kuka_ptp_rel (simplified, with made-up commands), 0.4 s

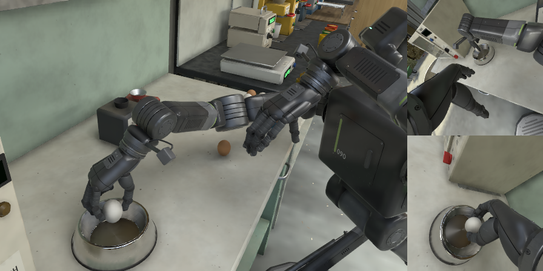R joints 93 0 -54 42 44 -76 24, 721 -19 89, 0 0 -100, 98 18 0, 36, tips 15 20 124, 24 71 126, 6 71 125, -10 43 57, -22 41 52. L joints 134 24 -81 115 -86 98 -89, 380 25 241, 0 0 -100, -100 0 0, 96, tips 15 12 123, 21 -106 124, 4 -106 125, -13 -107 122, -28 -104 102. Torso joints 212. Camera 760 549 613, -33 -79 -51, -94 34 8

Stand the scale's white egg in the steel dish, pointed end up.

R: PTP_REL {A1 -1.23, A2 0.44, A3 -0.18, A4 0.92, A5 -0.45, A6 0.57, A7 0.38}
R: GRIP(21.2)
L: PTP_REL {A1 0.03, A2 -0.02, A3 0.04, A4 -0.08, A5 0.05, A6 0.04, A7 -0.06}
